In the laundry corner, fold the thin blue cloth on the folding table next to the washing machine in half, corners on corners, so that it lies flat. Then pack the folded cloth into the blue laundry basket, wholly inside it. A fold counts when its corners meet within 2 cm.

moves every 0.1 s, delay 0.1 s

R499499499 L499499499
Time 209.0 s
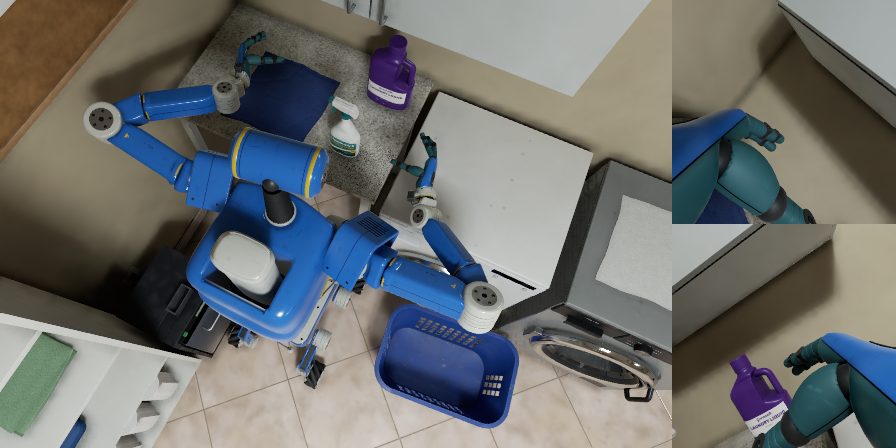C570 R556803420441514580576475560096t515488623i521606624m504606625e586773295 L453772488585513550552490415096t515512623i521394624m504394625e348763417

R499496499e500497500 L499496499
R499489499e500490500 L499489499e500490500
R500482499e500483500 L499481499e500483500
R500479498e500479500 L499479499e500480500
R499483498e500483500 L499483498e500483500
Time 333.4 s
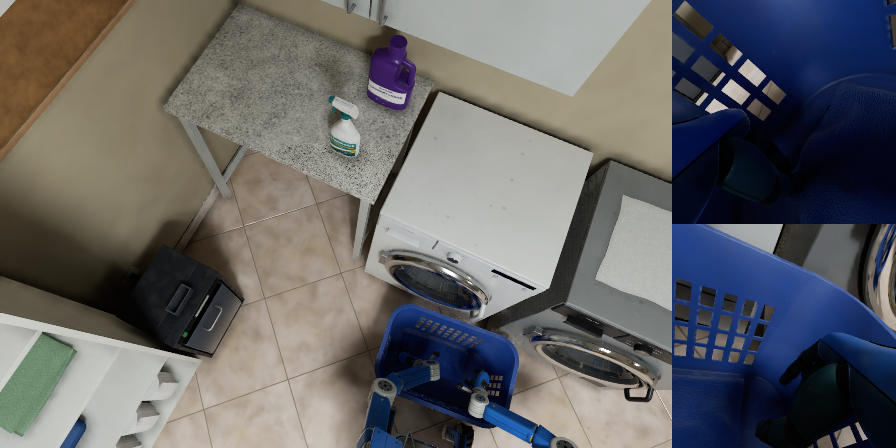C570 R652999263484597520578500563030t515516624i515578625m507543574e699941194 L584999283500600497589499454000t515463625i517449625m507455563e545968245

L490487497
L489490495
L488493494
L490495494
L494497496
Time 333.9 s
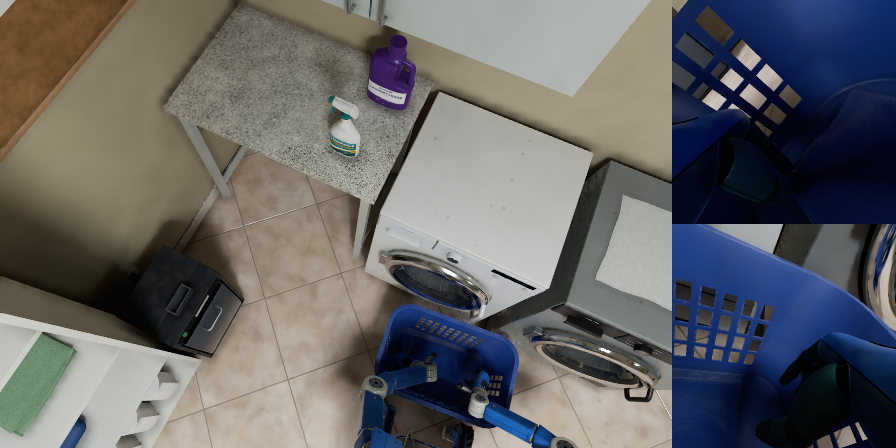C570 R652999263484597520578500563030t515516624i515578625m507543574e699941194 L579999281500600497589499454000t515463625i517449625m507455563e536968247

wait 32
Li509541472
hold
hold
L503495502
L507490504
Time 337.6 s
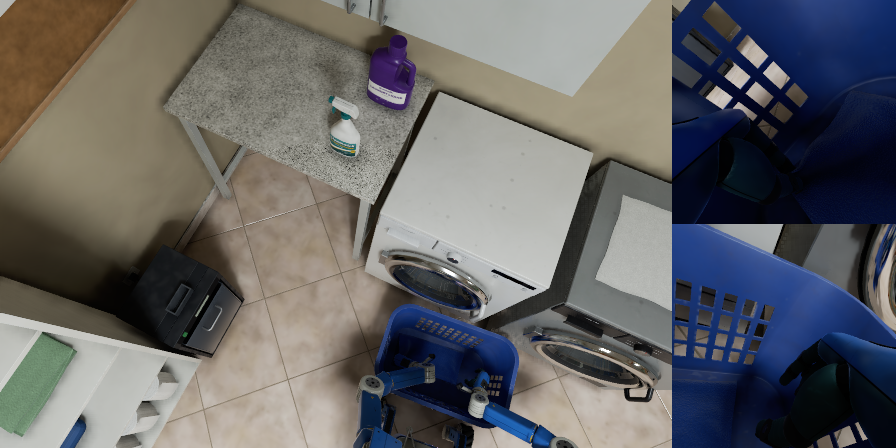C570 R652999263484597520578500563030t515516624i515578625m507543574e699941194 L578999280500600497589499454000t515463625i517449626m507455563e534968247

L511485507
L513483509e510491508
L514483511
L515485513
L513488512
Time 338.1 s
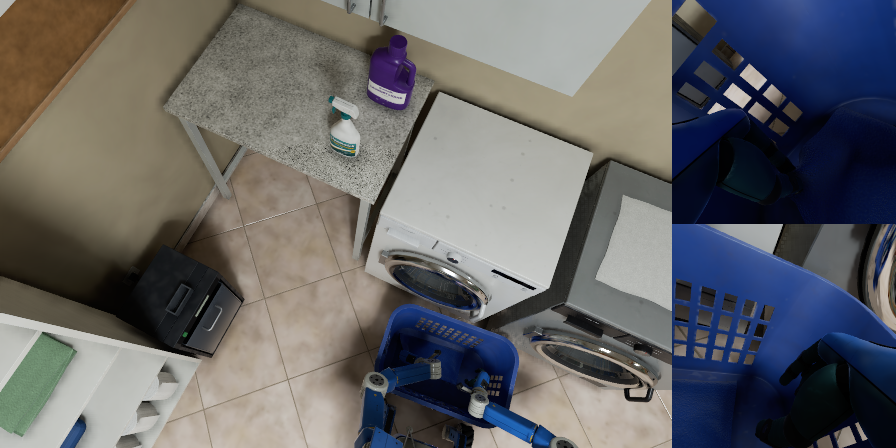C570 R652999263484597520578500563030t515516624i515578625m507543574e699941194 L584999284500600497589499454000t515463625i517449626m507455563e538964250

L510490510
L506493506
hold
hold
hold
L496502495
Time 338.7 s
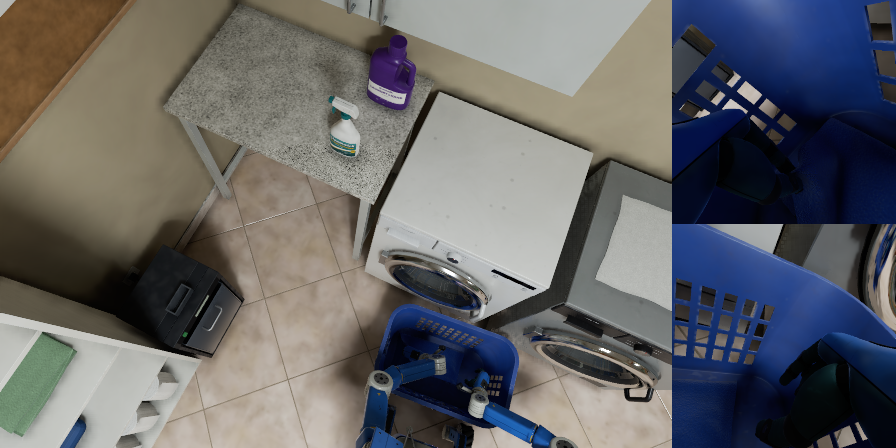C570 R652999263484597520578500563030t515516624i515578625m507543574e699941194 L587999288500600497589499454000t515463625i517449626m507455563e542962251

L492507488
L488511483
L486513482
L487515483
L488518487
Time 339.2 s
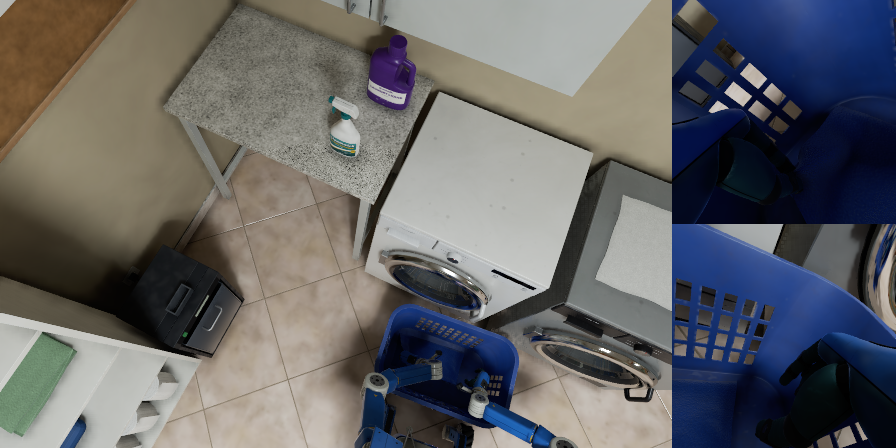C570 R652999263484597520578500563030t515516624i515578625m507543574e699941194 L583999281500600497589499454000t515463625i517449626m507455563e537966248

L490518491
L493516495
L496513498e504503497
L498510499e505501498
L499505500
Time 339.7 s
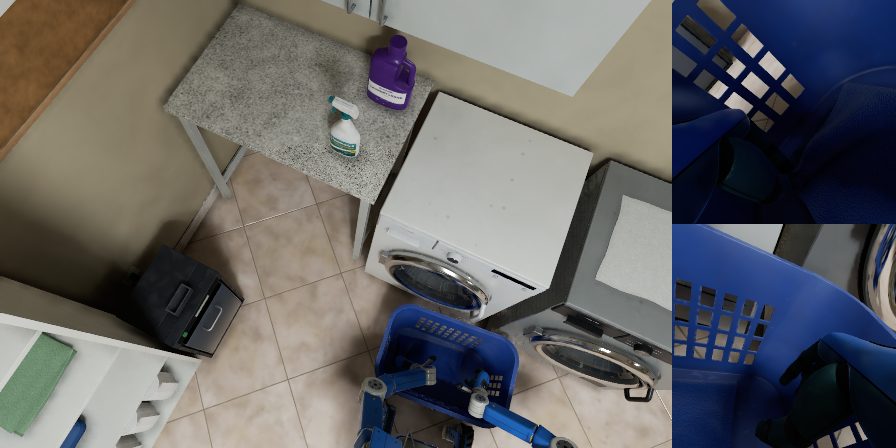C570 R652999263484597520578500563030t515516624i515578625m507543574e699941194 L579999278500600497589499454000t515463625i517449626m507455563e537969245

hold
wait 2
Lt505463480i508537477m500500501
Lt502482492i503516492m500501505
Lt500507499i499488500m500499507
Lt500515500i498476501m500501509
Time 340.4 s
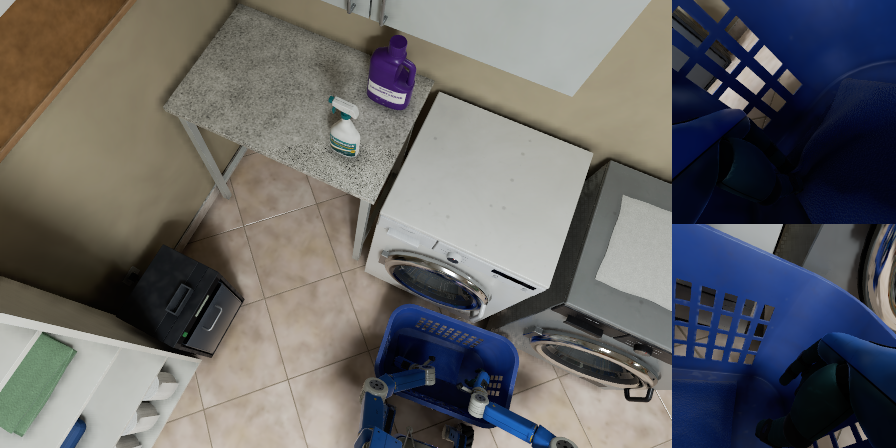C570 R652999263484597520578500563030t515516624i515578625m507543574e699941194 L579999278500600497589499454000t515464625i517449626m507455564e537969245

Lt500518500i499477499m500501507
Lt500512500i499487499
Lt500504500i500498499
hold
hold
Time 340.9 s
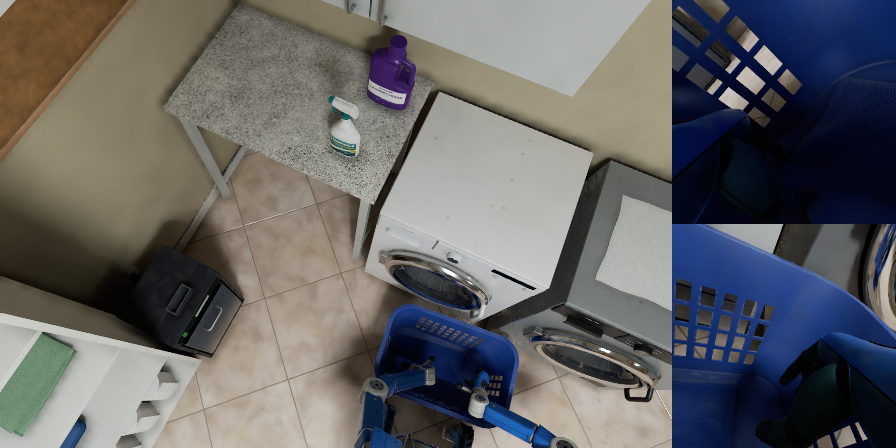C570 R652999263484597520578500563030t515516624i515578625m507543574e699941194 L579999278500600497589499454023t515480624i515426625m507456574e537969245

L499498500501500501500
Li500501500
L498499500501501502500
L498499501501500502500
L498499501502500502500
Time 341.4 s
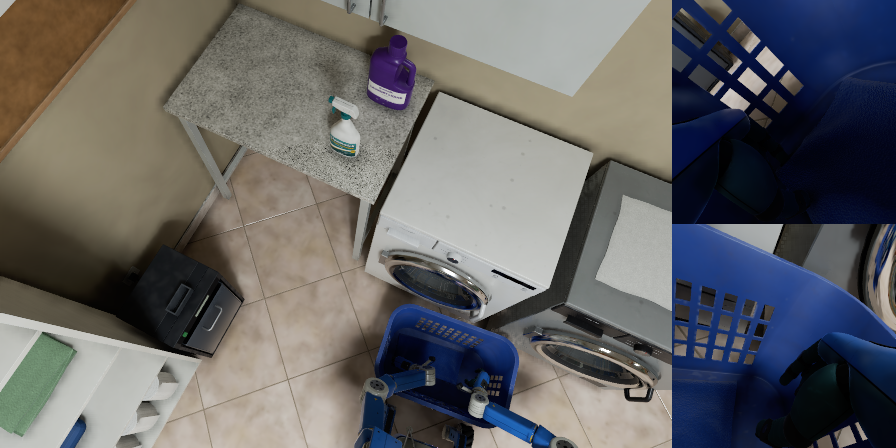C570 R652999263484597520578500563030t515516624i515578625m507543574e699941194 L578999278498600498589501454022t515480624i515427625m507456574e538969245

L498498501502500502500
L497499500501500503500t500498500
L497499500501500503500t501492499i501506499m500500499
L498499500501500502500t501486497i501512498m500500497
L497498500501500502500t501486497i502513498
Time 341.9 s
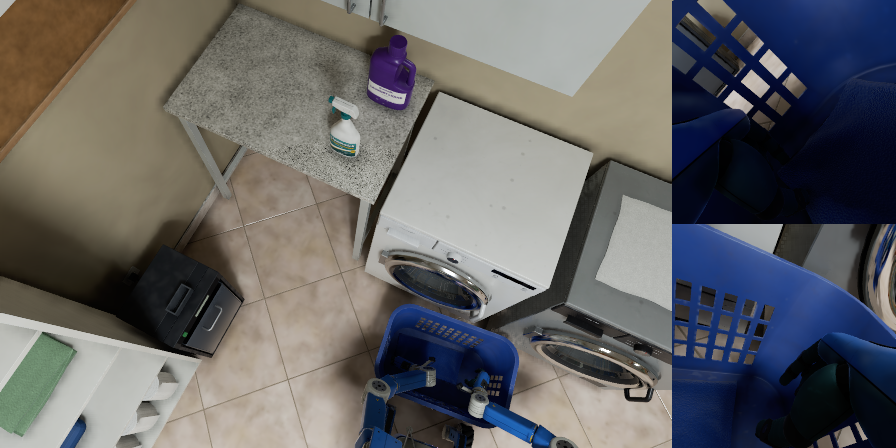C570 R652999263484597520578500563030t515516624i515578625m507543574e699941194 L577999278493600501588506454016t516475624i516431624m507456573e540969244

L497498500501500502500t500493499i500506499m500500497
L498499501501500502500t500500501i500500501m500500497
L499499501i499497501m500500497
L499499500501500501500t499502501i499498501m500500497
hold
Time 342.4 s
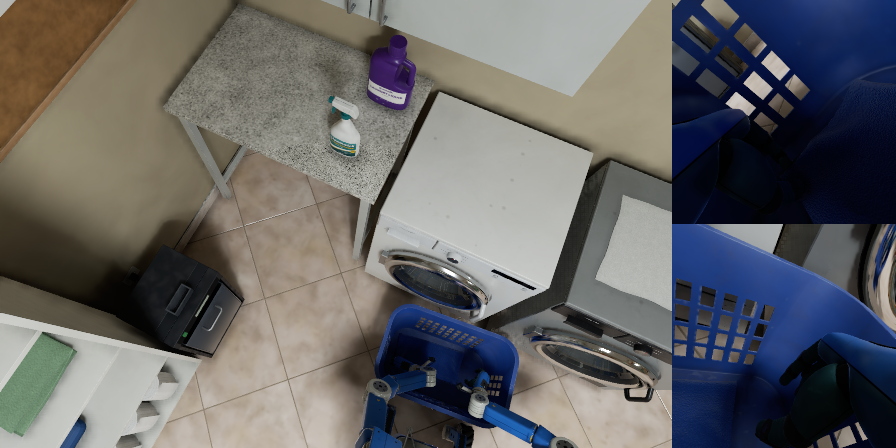C570 R652999263484597520578500563030t515516624i515578625m507543574e699941194 L575999279490599502588510454005t516467623i516438624m507456568e541969244

Lt499502501i499499501
Lm500500501
Lm500500503
hold
Lt500506500i500495500m499500503
Lt500510500i500491500
Lm500500502
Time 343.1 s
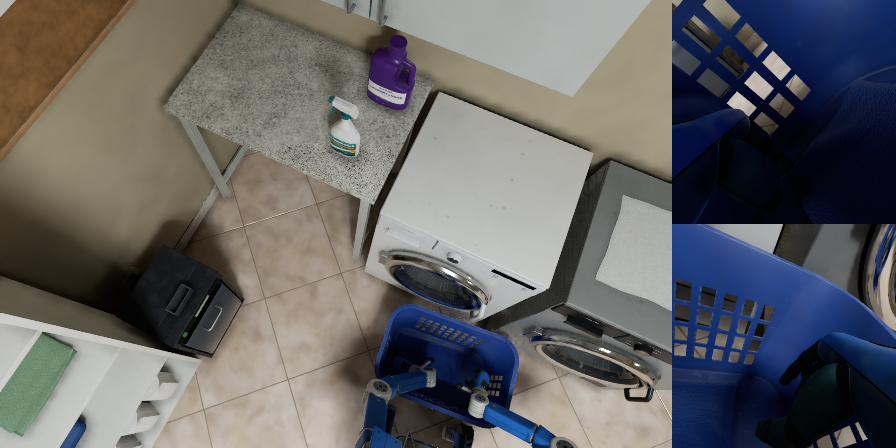C570 R652999263484597520578500563030t515516624i515578625m507543574e699941194 L575999279490599503588510454009t515470624i515435625m507456570e541969244

Lt500507500i500496500m500500502
Lm500500502
Lm500500502
Lt500502501
L500498500
L501491500
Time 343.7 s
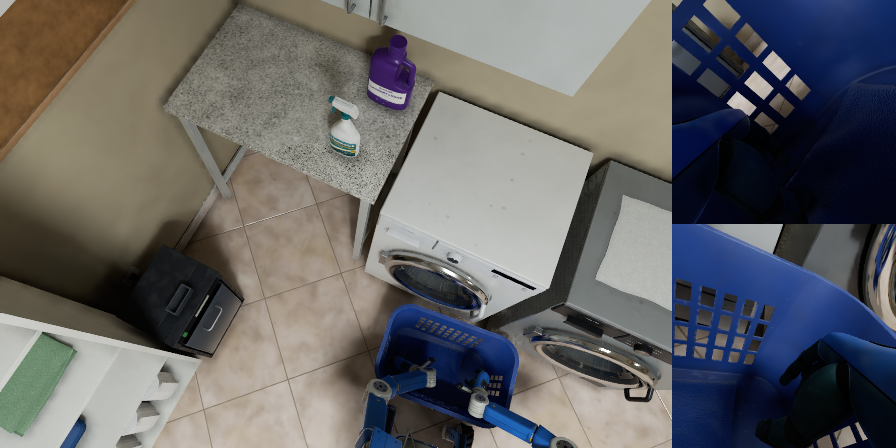C570 R652999263484597520578500563030t515516624i515578625m507543574e699941194 L575999279490599503588510454023t515480624i515427625m506457574e541969244

L502483500
L504476502500502498500t500499500
L506473505500505496500t500498499
L508474508500507495500
L510478509499508494500t500499500e486487515
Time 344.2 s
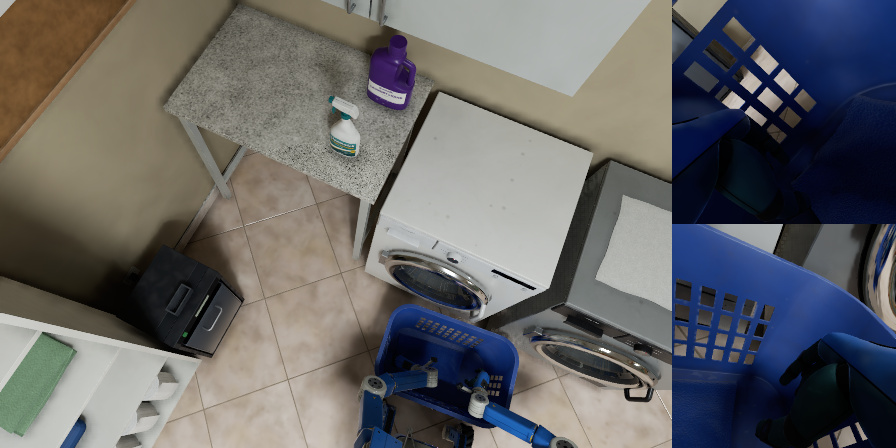C570 R652999263484597520578500563030t515516624i515578625m507543574e699941194 L578999280494600503586507450023t515480624i515427625m506457574e533966249

L509483509499508494500
L507486507499507495500
L505491504
L502496501500501499500
hold
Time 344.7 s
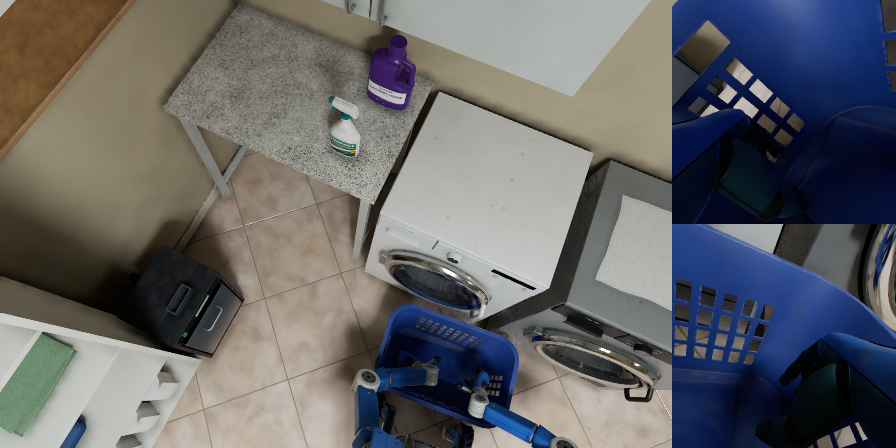C570 R652999263484597520578500563030t515516624i515578625m507543574e699941194 L582999283502600502581500441022t515479625i515427625m506457574e529962253

hold
hold
L499496500501503499500
L498492500501507498500
L496488501502511496500
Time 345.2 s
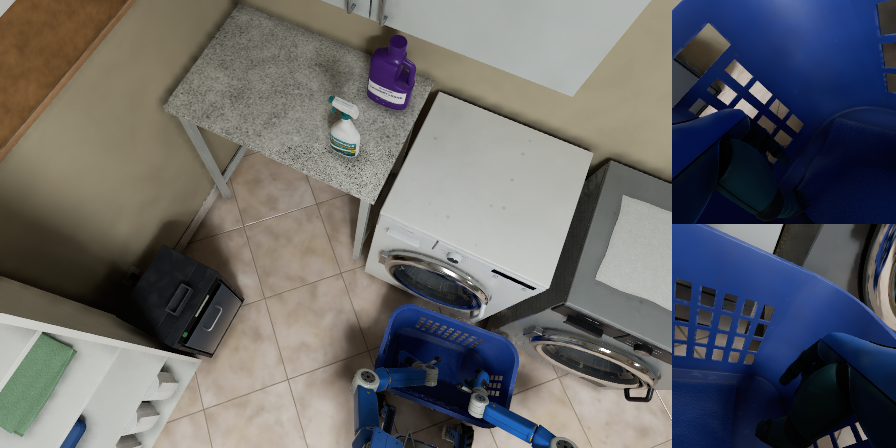C570 R652999263484597520578500563030t515516624i515578625m507543574e699941194 L582999283502600503579500439022t515479625i515427625m506457574e529962253

L496486501503514495500
L496485500503515495500
L496484500503516496500
L496484500503516496500e477484508
L496484500503516495500
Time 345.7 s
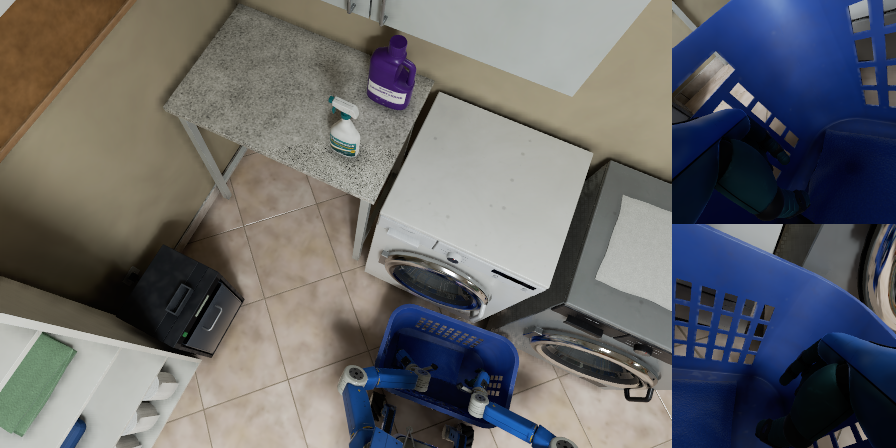C570 R652999263484597520578500563030t515516624i515578625m507543574e699941194 L580999284511599506561498421022t515479625i515427625m506457574e517957256

L496484501503516495500
L495484501503515495500
L496484500503515495500
L496485500503515496500
L497487501503513496500
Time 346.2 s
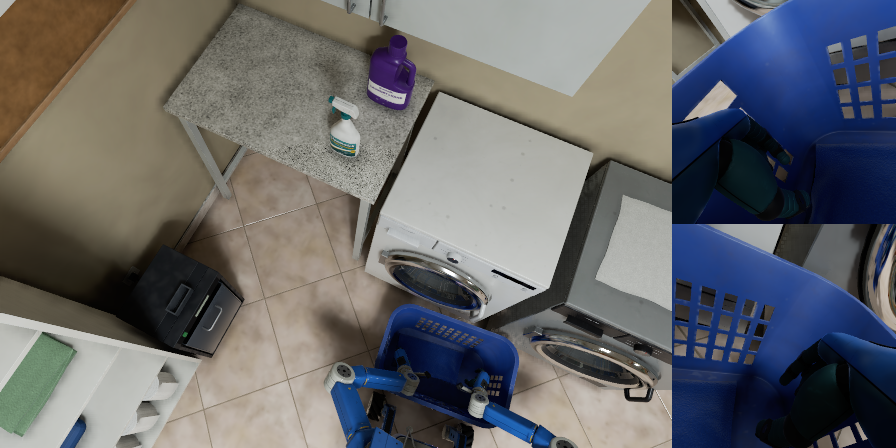C570 R652999263484597520578500563030t515516624i515578625m507543574e699941194 L578999284521597507536499407022t515479625i515427625m506457574e504949258

L497490500502510497500e487486502
L498494500501506498500
hold
hold
hold
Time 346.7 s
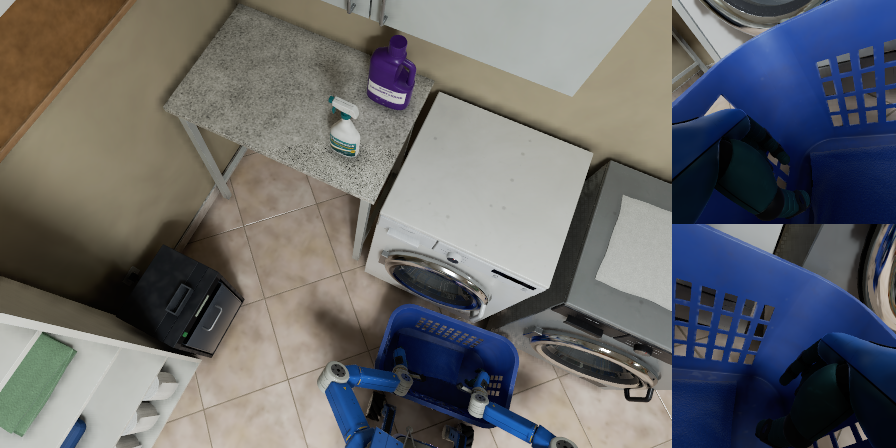C570 R652999263484597520578500563030t515516624i515578625m507543574e699941194 L578999284526596506524500403022t515479625i515427625m506457574e498944259

L500502499499496502500t500494500i500505500
L501506498499492503500t500488500i500511500
L502511497499487504500t500488500i500511500
L503513497498485505500t500497500i500504500
L503515496498483506500t501489497i502510497m500500499
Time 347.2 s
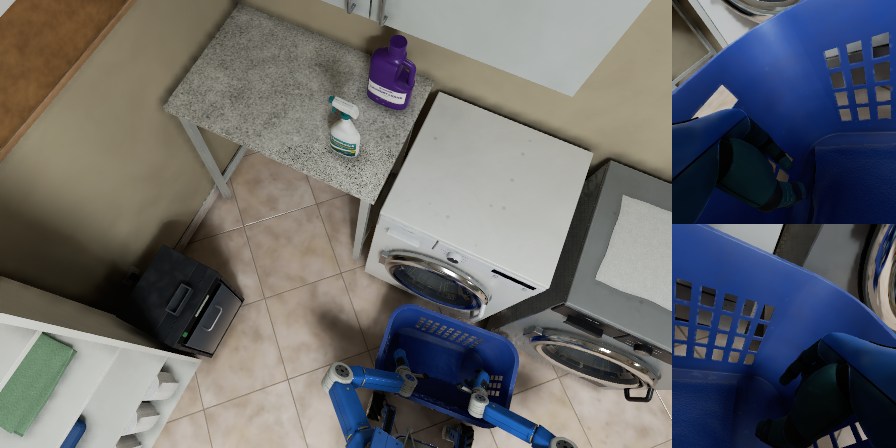C570 R652999263484597520578500563030t515516624i515578625m507543574e699941194 L578999283520598508537499407006t515468625i515438625m506457574e502947258

L503514497498483507500t500496500i501504500m500500501
L503515497498483507500t501488496i502511496m500500499e528517496
L502515497498483506500t503477490i504522490m500500497e528516495
L502514497498483506500t500497499i500502499m499500500e527516493
L503514497498483506500t500496499i500503500m500500497e528515491
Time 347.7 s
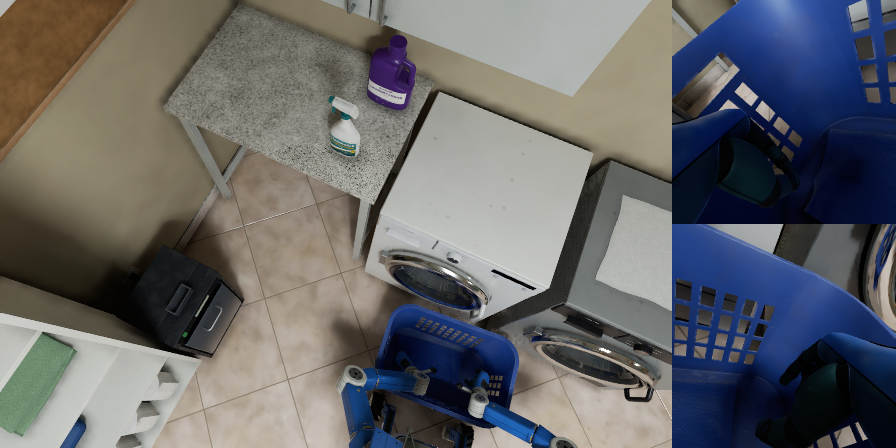C570 R652999263484597520578500563030t515516624i515578625m507543574e699941194 L579999282506600507565502424000t516458622i517448622m506457572e518959255

L503514497498483506500t499504501i499495502m500500497e529514491
L503514497499484506500t499505502i499494502m500500502
L502513498499484506500t500502501i500497501m500500502
L502513498498484506500t500499500i500501500m500500503
L501517497498486505500t502489496i502511496m500500499
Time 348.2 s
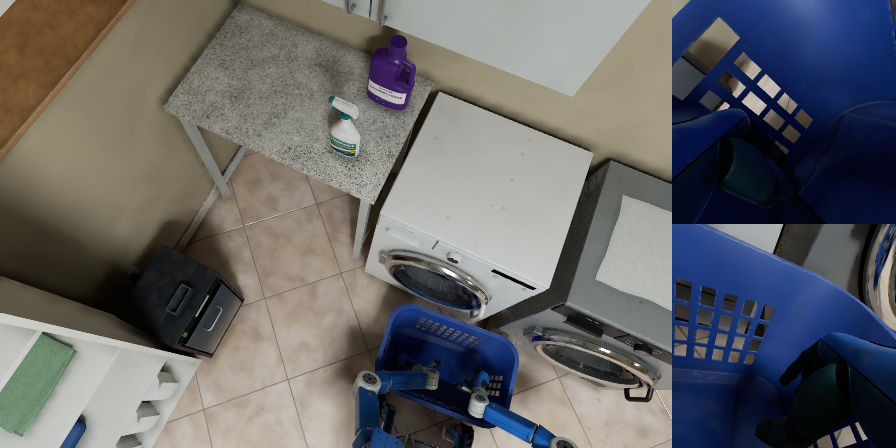C570 R652999263484597520578500563030t515516624i515578625m507543574e699941194 L579999280494600504583507444000t515462624i516443625m506457573e530964251

L501521496499490504500t500503501i499498501m500500502
L500523496
L499521496500499500500i499496502
L498518497
L499513498
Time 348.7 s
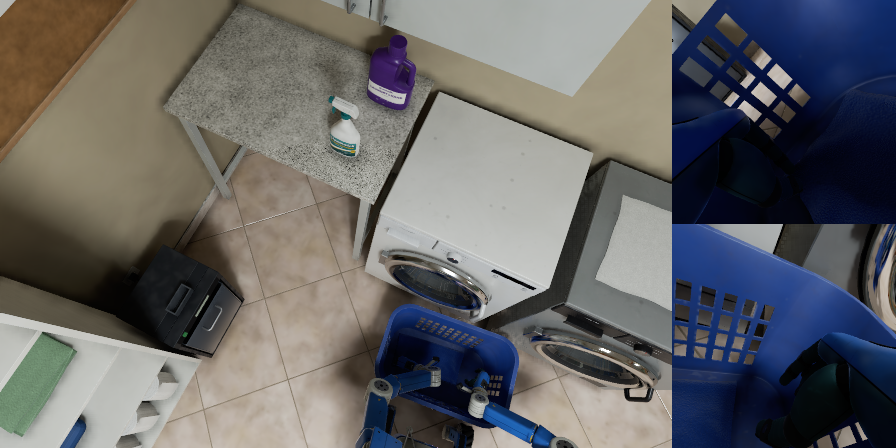C570 R652999263484597520578500563030t515516624i515578625m507543574e699941194 L579999278489599501588510455000t515464624i516442626m506457575e542969244

L499507498
hold
hold
hold
L496500501
L492502502
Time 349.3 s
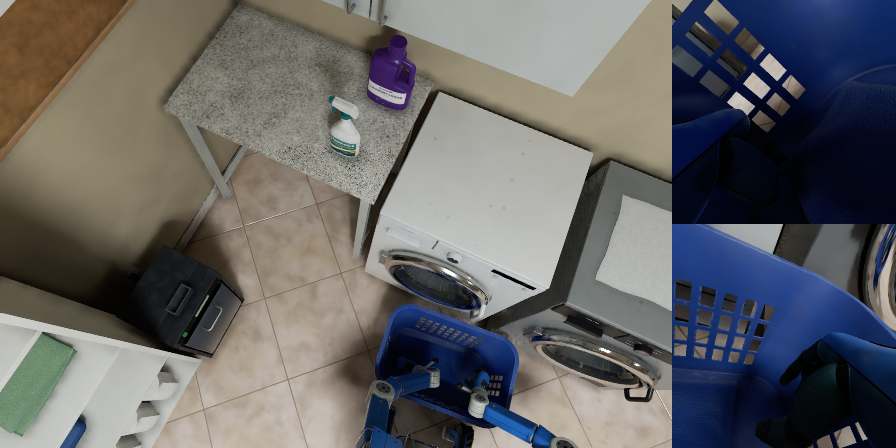C570 R652999263484597520578500563030t515516624i515578625m507543574e699941194 L579999278490599502588510454000t515464624i516442626m506457575e544970242

L489502502501500500500
L489501501
L489500501
L490500501e493498504
L494500501
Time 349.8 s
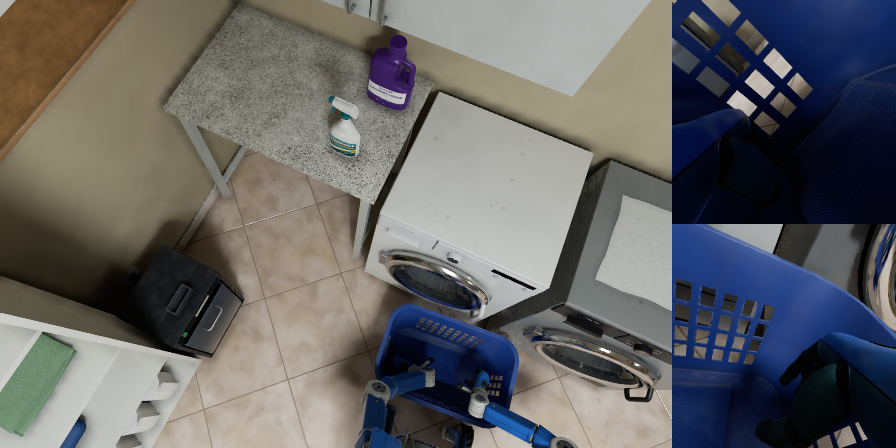C570 R652999263484597520578500563030t515516624i515578625m507543574e699941194 L574999279489599502588510454000t515465624i516442626m506457575e540970243

L497498501
L499494501
L500488501
L502483502
L504480503500501499500
